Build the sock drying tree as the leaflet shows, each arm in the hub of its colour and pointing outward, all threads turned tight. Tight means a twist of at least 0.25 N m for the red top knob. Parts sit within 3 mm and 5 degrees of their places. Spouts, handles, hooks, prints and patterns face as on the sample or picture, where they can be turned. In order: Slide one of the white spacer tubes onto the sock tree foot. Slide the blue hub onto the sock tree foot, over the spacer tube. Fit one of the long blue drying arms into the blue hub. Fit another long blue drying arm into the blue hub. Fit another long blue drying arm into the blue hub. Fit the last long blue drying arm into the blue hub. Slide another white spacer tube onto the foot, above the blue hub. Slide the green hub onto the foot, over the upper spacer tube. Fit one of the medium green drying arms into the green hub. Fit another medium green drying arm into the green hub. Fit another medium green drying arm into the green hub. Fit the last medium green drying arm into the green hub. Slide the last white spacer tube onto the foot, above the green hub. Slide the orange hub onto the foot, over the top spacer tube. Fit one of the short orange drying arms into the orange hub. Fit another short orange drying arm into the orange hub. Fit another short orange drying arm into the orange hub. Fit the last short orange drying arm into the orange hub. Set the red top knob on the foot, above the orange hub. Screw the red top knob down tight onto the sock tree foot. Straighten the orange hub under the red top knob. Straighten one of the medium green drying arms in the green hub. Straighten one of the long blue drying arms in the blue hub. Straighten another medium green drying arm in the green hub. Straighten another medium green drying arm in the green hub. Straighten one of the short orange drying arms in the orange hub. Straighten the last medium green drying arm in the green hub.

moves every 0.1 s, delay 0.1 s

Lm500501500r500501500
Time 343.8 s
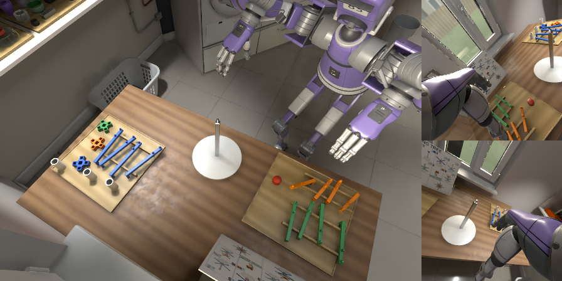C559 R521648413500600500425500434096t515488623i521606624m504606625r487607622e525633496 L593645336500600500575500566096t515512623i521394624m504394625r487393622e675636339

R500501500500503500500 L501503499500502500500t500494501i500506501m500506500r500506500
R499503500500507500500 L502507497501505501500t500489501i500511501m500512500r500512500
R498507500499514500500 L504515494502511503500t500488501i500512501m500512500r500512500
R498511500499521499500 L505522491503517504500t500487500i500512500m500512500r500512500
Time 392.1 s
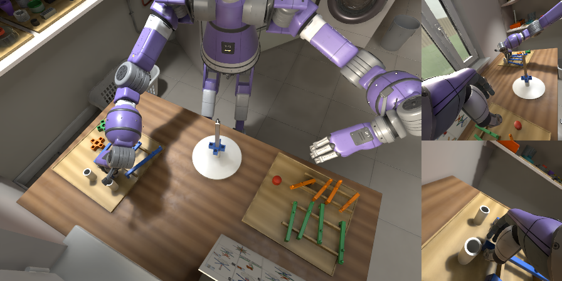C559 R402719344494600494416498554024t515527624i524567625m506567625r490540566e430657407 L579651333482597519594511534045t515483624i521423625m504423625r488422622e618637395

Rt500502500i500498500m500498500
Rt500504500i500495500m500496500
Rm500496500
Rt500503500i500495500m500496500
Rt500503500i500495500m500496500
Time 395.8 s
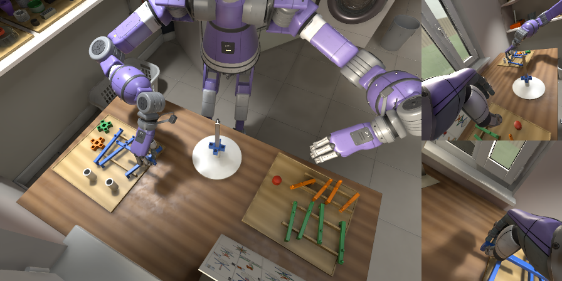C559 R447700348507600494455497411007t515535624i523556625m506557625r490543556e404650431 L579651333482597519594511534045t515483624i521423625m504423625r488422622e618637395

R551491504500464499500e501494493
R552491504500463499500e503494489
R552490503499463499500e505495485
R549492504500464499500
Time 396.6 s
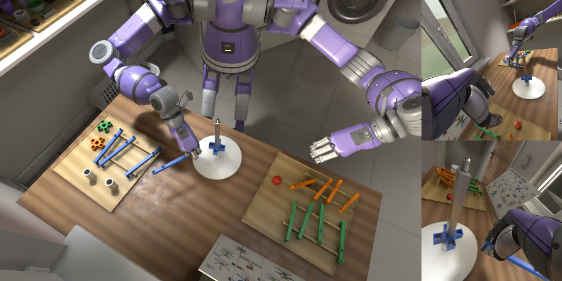C559 R488693354510599503559497420007t515535624i523556625m506557625r490543556e410646418 L579651333482597519594510534045t515483624i521423625m504423625r488422622e618637395

R533495502500464500500
R528497502500465500500
R523498503500467500500
R518502505500474500500
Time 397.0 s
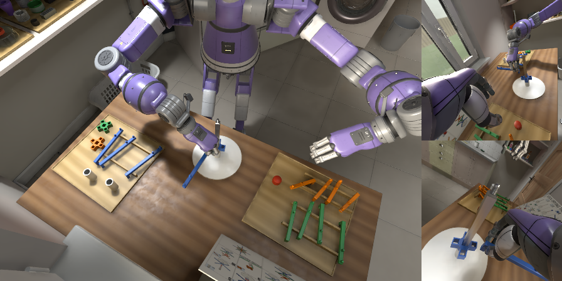C559 R499691355508599508588497452007t515535624i523556625m506557625r490543556e416646411 L579651333482597519594510534045t515483624i521423625m504423625r488422622e618637395

R513505506500482499500
R507508507500490499500
R502506506500496500500
R501504504
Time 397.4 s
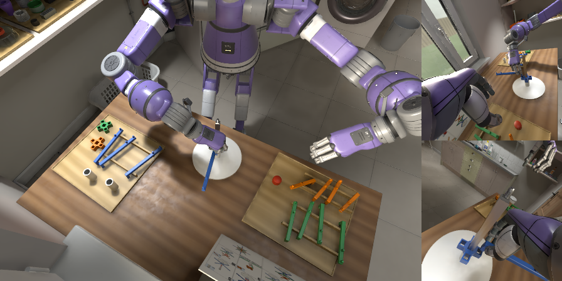C559 R503694358507599509596496474007t515535624i523556625m506557625r490543556e422647407 L579651333482597519594510534045t515483624i521423625m504423625r488422622e618637395

Rt502520492i498487495
hold
hold
R500501500
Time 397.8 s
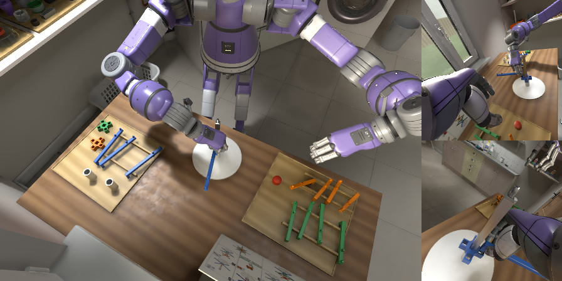C559 R504694359506599509596496474007t514534624i523556625m506557625r490543556e422648407 L579651333482597519594511534045t515483624i521423625m504423625r488422622e618637395

R499502499499500500500
R499504499
R499506499498500500500
R500508499
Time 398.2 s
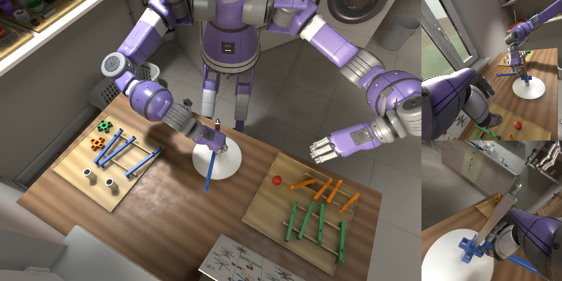C559 R503695358506599508596496474007t514534624i524556625m506557625r490543556e422648407 L579651333482597519594511534045t515483624i521423625m504423625r488422622e618637395

R500509500e500501501
R500510500499500500500e500501501
R500511501
R500512501499500500500
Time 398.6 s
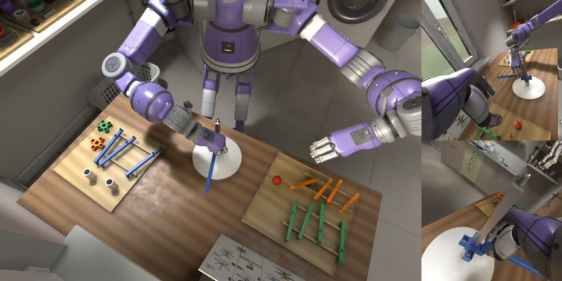C559 R504699358507600506596495474007t514534624i523555625m506557625r490543556e422649408 L579651333482597519594511534045t515483624i521423625m504423625r488422622e618636395

R500512502499499501500
R500511502499500501500
R500509502499500501500
Rt504521493
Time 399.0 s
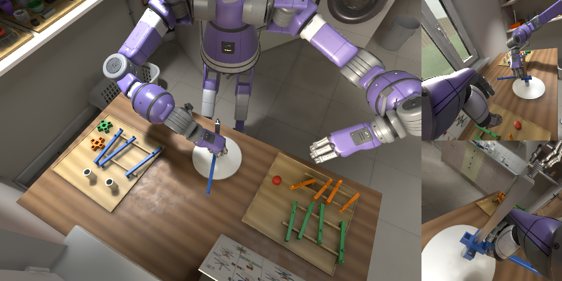C559 R504701358506600505596495474007t513534624i523555625m506557625r490543556e422650408 L579651333482597519594510534045t515483624i521423625m504423625r488422622e618637395

hold
hold
R500500501499502500500
R500497501498504500500
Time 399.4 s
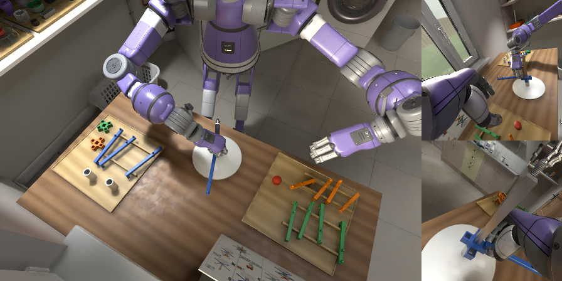C559 R504702358506600504596495474007t514534624i523555625m506557625r490543556e422650408 L579651333482597519594511534045t515483624i521423625m504423625r488422622e618637395

R500495501498503500500
R500495501497501501500
R500496500
hold
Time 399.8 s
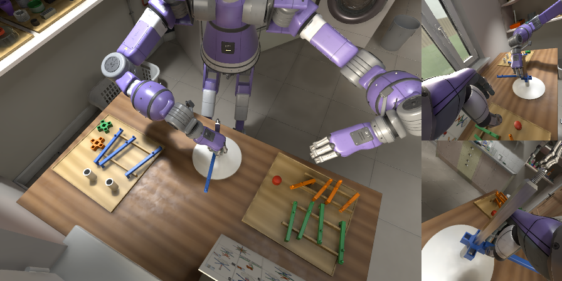C559 R504700358505600501596495471007t514534624i523555625m506557625r490543556e420650409 L579651333482597519594511534045t515483624i521423625m504423625r488422622e618637395

hold
hold
R500499500499500500500t505521492
R500498501498500500500
hold
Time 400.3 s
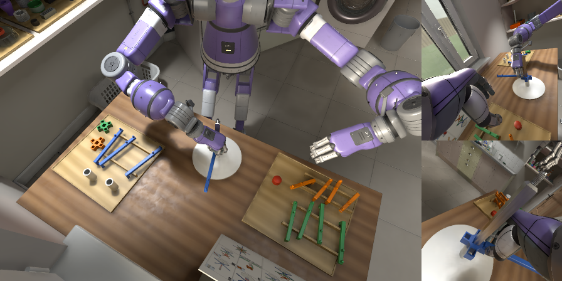C559 R504700358505600500596495471007t514534624i523555625m506557625r490543556e420650409 L579651333482597519594511534045t515483624i521423625m504423625r488422622e618636395

hold
hold
R500503498504501499500
R499507497508502498500
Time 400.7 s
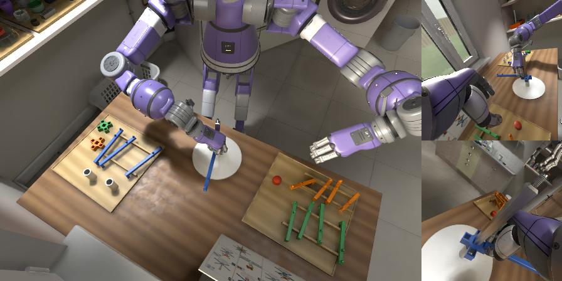C559 R504699359505600499596494471007t514534624i524555625m506557625r490543556e420650410 L579651333482597519594511534045t515483624i521423625m504423625r488422622e618636395

R500507497507502498500
R500505499
R500501500
Rt503516495i498491497m500493497
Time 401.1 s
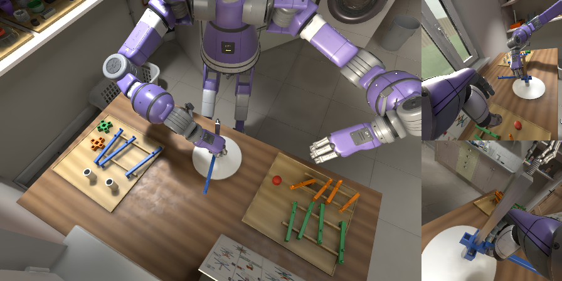C559 R504701358508599507595495469007t514534624i524555625m506557625r490543556e422651409 L579651333482597519594511534045t515483624i521423625m504423625r488422622e618636395

R500500500t501505499i499497499m500498499
Rt500499500i500501500m500501500
Rt500499500i500501500m500501500
Rt500498500i500502500m500502500
Rt500498500i500502500m500502500
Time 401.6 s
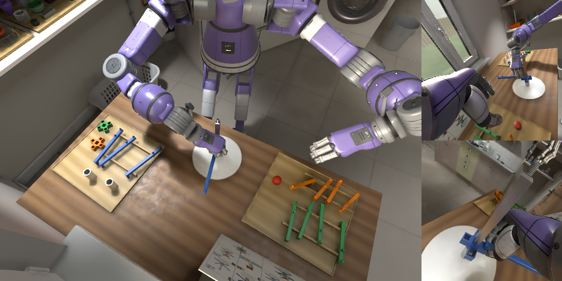C559 R504701358507600507595495469011t514532624i524557626m506559626r490543556e422651409 L579651333482597519594511534045t515483624i521423625m504423625r488422622e618637395

Rt501495500i500508500m500506500r500499502
Ri500508500m500506500r500499505
Rt501497500r500497506
Rr500498506
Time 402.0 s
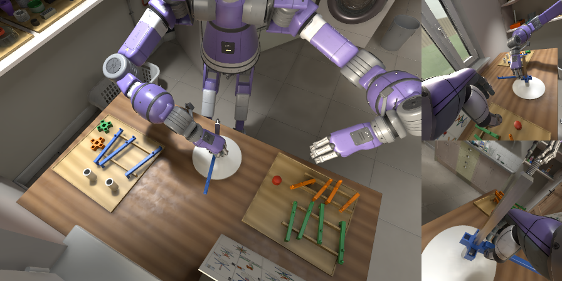C559 R504701358507600507595495469021t515528624i523563625m506564625r490542558e422651409 L579651333482597519594511534045t515483624i521423625m504423625r488422622e618637395

Rr500499505
R499496499r500500504
R498492497
R495486495500503500500
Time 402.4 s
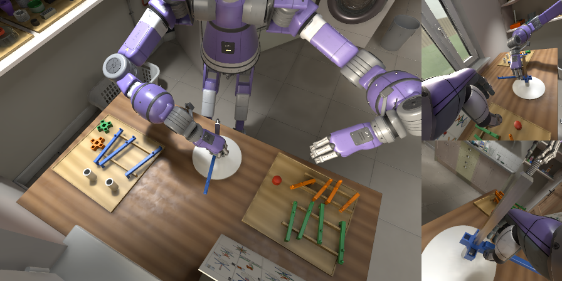C559 R503700358507600507595495469024t515527624i523566625m506566626r490540565e421650409 L579651333482597519594511534045t515483624i521423625m504423625r488422622e618636395

R491484494500508500500
R484483496500515500500
R476484498500522500500
R467487500500529500500e474487523
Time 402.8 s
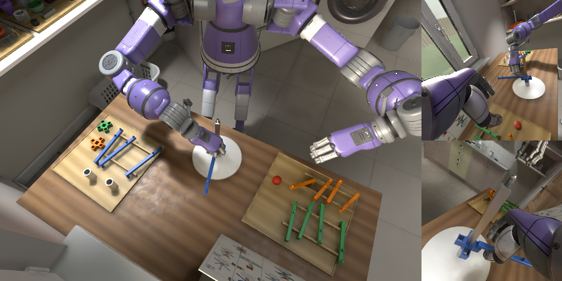C559 R500695356508600506591495459024t515527624i523566625m506566626r490540566e418648410 L579651333482597519594511534045t515483624i521423625m504423625r488422622e618636395

R462491503501533500500i500501500m500501500
R456493505501536500500
R453495506501536500500
R451496506500535500500
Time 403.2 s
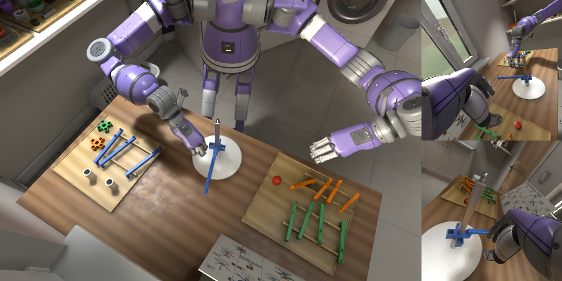C559 R485691356509600502564496423025t515527624i523567626m506566626r490540566e407643421 L579651333482596519593511534045t515483624i521423625m504423625r488422622e618637395

R447498507500536500500
R445500508501535500500
R443502508501535500500
R442504508501536500500
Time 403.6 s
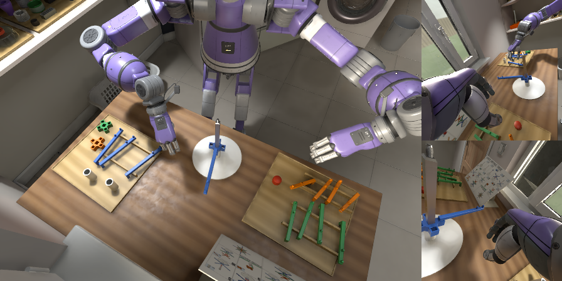C559 R463689358509600498519496402025t515527624i523567626m506567626r490540566e399641435 L579651333482596519593511534045t515483624i521423625m504423625r488422622e618637395

R443506508500535500500e491490523
R443507508500535500500
R444508508500536500500
R448510507501536500500
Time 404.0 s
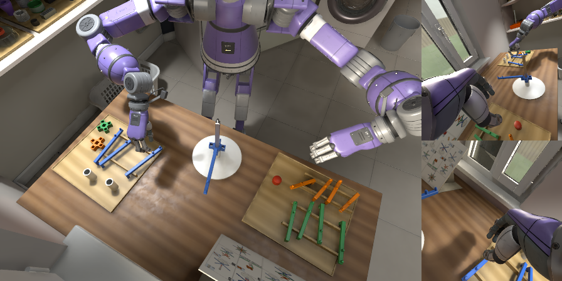C559 R439691360508600494470496405025t515527624i523567626m506567626r490540566e395637445 L579651333482596519593511534045t515483624i521423625m504423625r488422622e618637395

R451511506501535500500
R455511505501535500500
R457511505500535500500
R460511504500536500500
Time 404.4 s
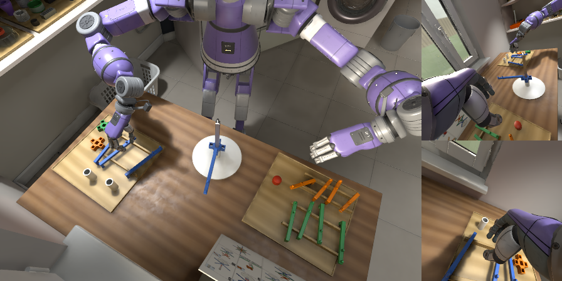C559 R418695362504600491428497431025t515527624i523567626m506567626r490540566e394638447 L579651333482597519594511534045t515483624i521423625m504423625r488422622e618637395

R464512504501536500500e506509485
R467511502501536500500e507510481
R471510501500534501500e509511480
R473511501500535501500e511513478
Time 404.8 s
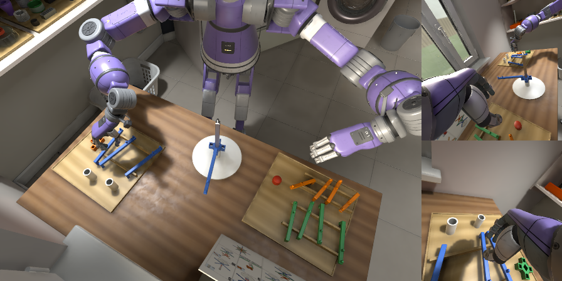C559 R403700363500600491403498476025t515527624i523567626m506567626r490540566e397642442 L579651333482597519594511534045t515483624i521423625m504423625r488422622e618636395

R475510501500535500500
R478510501501533500500
R482508500501528500500
R488506499500521500500
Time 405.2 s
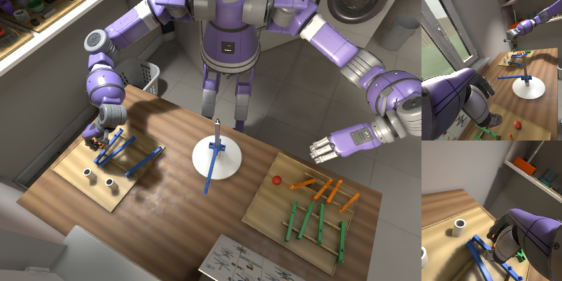C559 R392704363496600492403498524025t515527624i523567626m506567626r490540566e402647434 L579651333482597519594510534045t515483624i521423625m504423625r488422622e618636395

R492504500500514500500
R496502500500507501500
hold
hold
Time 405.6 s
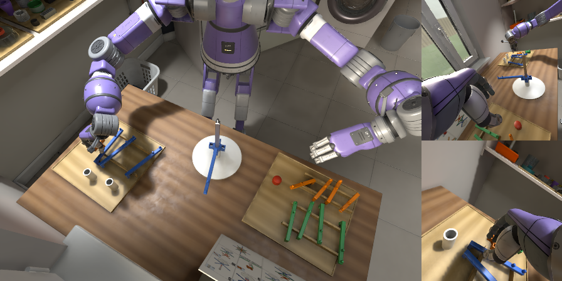C559 R388706363494600494411498545025t515527624i523567626m506567626r490540566e405649429 L579651333482597519594510534045t515483624i521423625m504423625r488422622e618636395

hold
R496504497t500503500i500499500m500498500
R491508493t501508498i500496499m500496498r500500499
R488516490t500503500i500498500m500498500r500500501
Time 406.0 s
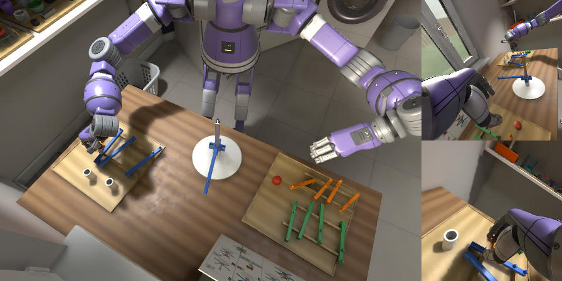C559 R387707362494600494411497545023t515528624i523566625m506566626r490540566e405649428 L579651333482597519594511534045t515483624i521423625m504423625r488422622e618636395

R487521489t500499500
R491524492r500500501
R495521496
R499516499
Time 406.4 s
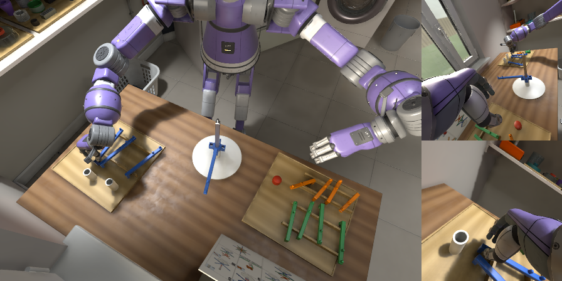C559 R383715358494600494411497545020t515529624i524565625m506564626r490540567e409652424 L579651333482597519594510534045t515483624i521423625m504423625r488422622e618636395

R500510500
hold
hold
R500500500
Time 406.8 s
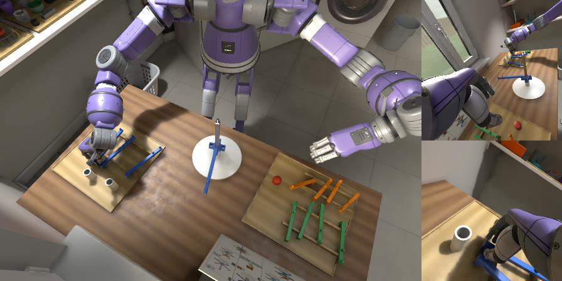C559 R383719358494600494411497545021t515529624i524565625m506564626r490540567e411654423 L579651333482597519594511534045t515483624i521423625m504423625r488422622e618636395

Rt500505500i500495500m500495500
hold
Ri500494500m500494500
Rt500504500i500494500m500494500
Rt500504500i500494500m500494500
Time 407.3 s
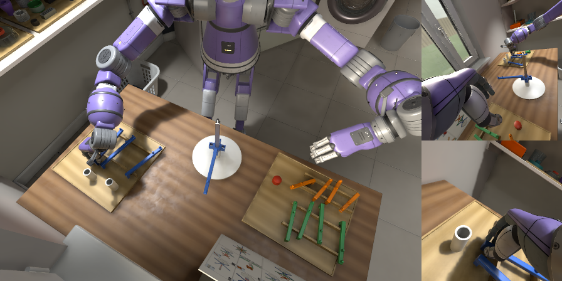C559 R383719358494600494411497545011t515533624i524559626m506559626r490540567e411654423 L579651333482597519594511534045t515483624i521423625m504423625r488422622e618636395

Rt499500500i500497500m500499499
Rt501509497i499496498m500496497r500500498
Rt502517494i498494497m500493496r500500497
Rt503523491i498491496m500490495r500500497
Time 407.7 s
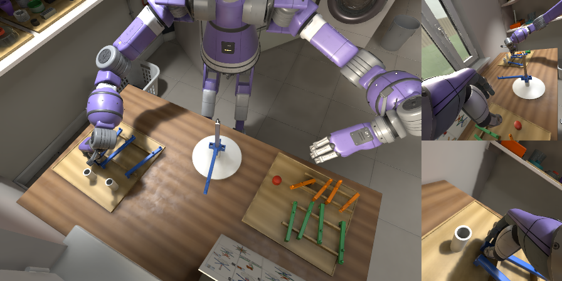C559 R383719358494600494411497545009t515533624i524557626m506557625r490540566e411654423 L579651333482597519594511534045t515483624i521423625m504423625r488422622e618636395

Rt502521492r500500497
Ri498489496m499489495r500500497
Rr500500497
Rr500500497
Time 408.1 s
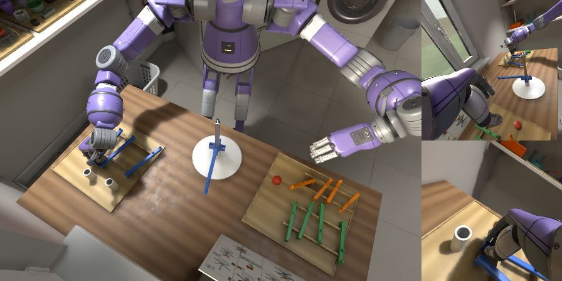C559 R383719358494600494411497545007t515535624i523557625m507557625r490540562e411654423 L579651333482597519594511534045t515483624i521423625m504423625r488422622e618636395

hold
Rr500501497
R500498500
R500494500
R502487500500499500500r500501498
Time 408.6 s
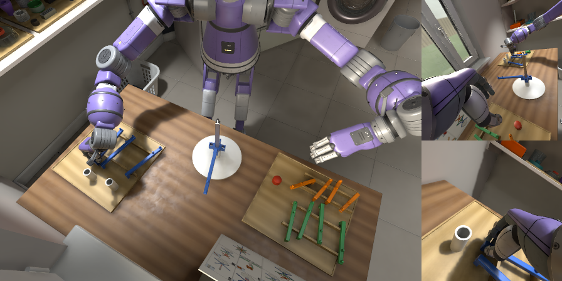C559 R383719358494600494411497545007t515535624i523557626m507557625r490541558e411654423 L579651333482597519594511534045t515483624i521423625m504423625r488422622e618636395

R507480500500497500500e491490505
R517475498500492500500
R529473498500487500500
R542473496500481499500
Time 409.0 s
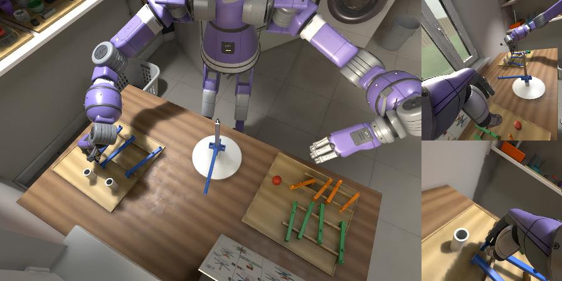C559 R386711358494600493408497540007t515535624i523557625m507557625r490542556e408650425 L579651333482597519594511534045t515483624i521423625m504423625r488422622e618637395

R553475496500475499500
R558478495501470500500
R559480495501467500500e496494503
R558481495500466500500e496492501
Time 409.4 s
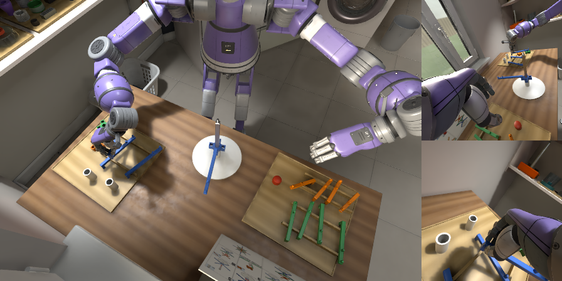C559 R406701357496600491400497508007t515535624i523557625m507557625r490542556e405649429 L579651333482597519594511534045t515483624i521423625m504423625r488422622e618637395

R555483496500465500500
R552487496501465499500
R549488496501465499500
R546489496500465499500
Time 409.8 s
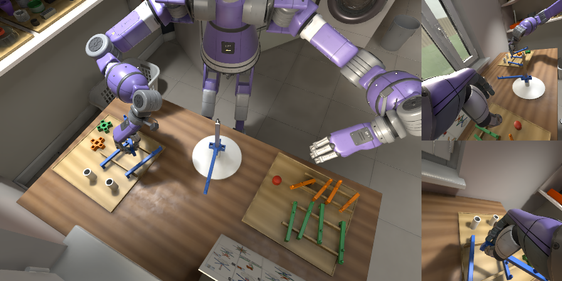C559 R432693356501600491411497454007t515535624i523557625m507557625r490542556e404646429 L579651333482597519594510534045t515483624i521423625m504423625r488422622e618637395

R543491497500466500500e497494500
R541492497500465500500e497493500
R540493497500465499500e497494500
R539494497500465499500e498495501
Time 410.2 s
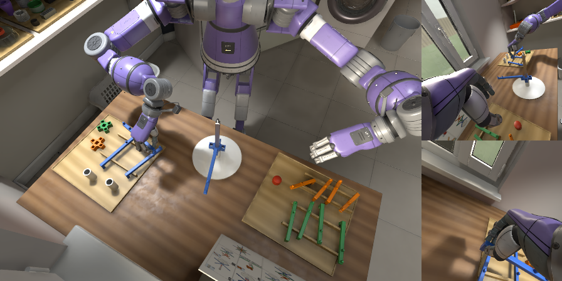C559 R447690356504600492439496421007t515535624i523557625m507557625r490542556e403644429 L579651333482597519594510534045t515483624i521423625m504423625r488422622e618637395

R537496497500465500500e499495499
R535496497500465500500
R534498498500465499500
R533497497500465499500
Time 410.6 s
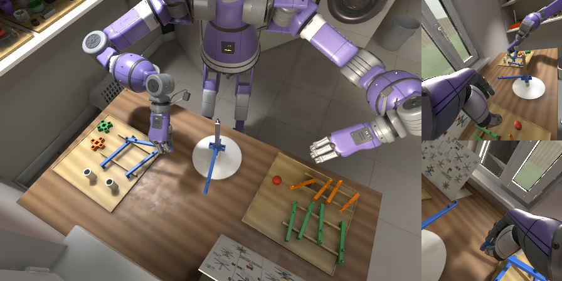C559 R463688355507600496484497401007t515535624i523557625m507557625r490542556e403643428 L579651333482597519594510534045t515483624i521423625m504423625r488422622e618636395

R531498498500466499500
R531499498500465499500
R530500498500465499500
R529500498500465500500
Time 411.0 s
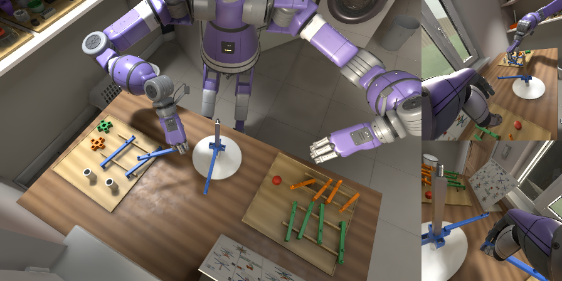C559 R476687355509600500533497406007t515535624i523557625m507557625r490542556e404641425 L579651333482597519594510534045t515483624i521423625m504423625r488422622e618636395

R528500498499464500500e511495479
R527501499499464500500
R526502499500465500500
R525502500500465500500
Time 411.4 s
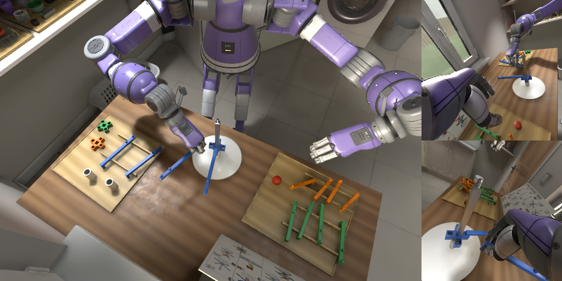C559 R488688355508600504575497434007t515535624i523557625m507557625r490542556e409640417 L579651333482597519594510534045t515483624i521423625m504423625r488422622e618637395

R525502500500465500500
R524502500500465500500
R523502500500465500500
R522503501499465500500
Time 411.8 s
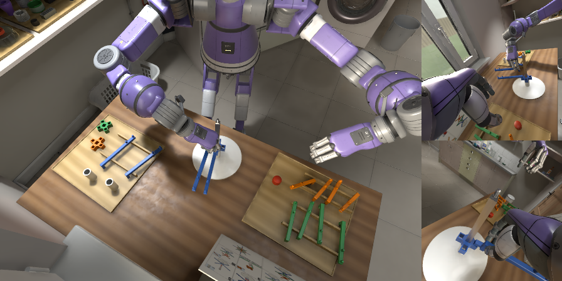C559 R498689355505600508597497478007t515535624i523557625m507557625r490542556e420642406 L579651333482597519594510534045t515483624i521423625m504423625r488422622e618637395

R522503502499465500500
R521503502500465500500e540497474
R520503502500465500500
R519503502500464500500
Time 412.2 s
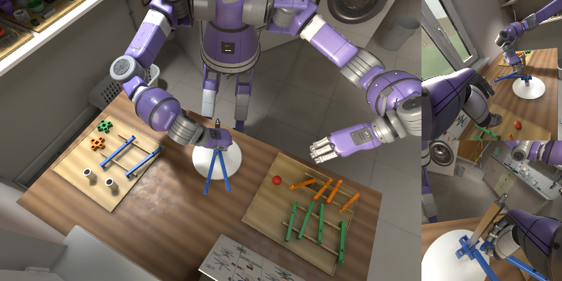C559 R507690356501600509596496526007t515535624i523557625m507557625r490542556e435643396 L579651333482597519594510534045t515483624i521423625m504423625r488422622e618637395

R517504503500465500500
R515503504499465500500
R513502506499466500500
R509501508500466500500
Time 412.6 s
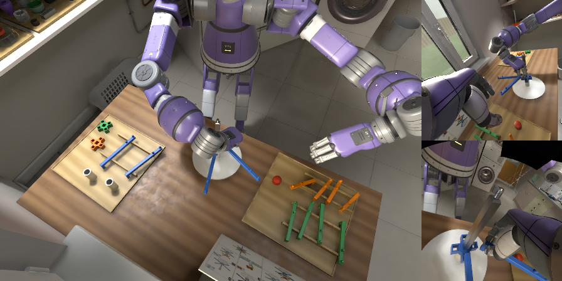C559 R514691358497600509572496570007t515535624i523557625m507557625r490542556e454641389 L579651333482597519594510534045t515483624i521423625m504423625r488422622e618637395

R504501510500468501500e529491494
R499502511500472501500e517491497
R494503511500480500500e502492498
R491505509500488500500e495496499
